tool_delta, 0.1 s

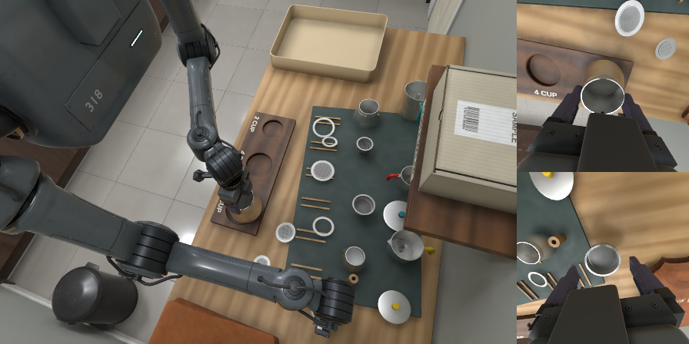R 57 855 46, 0 100 0, -33 0 -94, 94. L -162 846 342, 0 100 1, -33 1 -94, 75. Base. Camera 970, -12 89 44, 99 13 0

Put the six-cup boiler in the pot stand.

R501500499500500500500 L498502500500500500494 B500500500
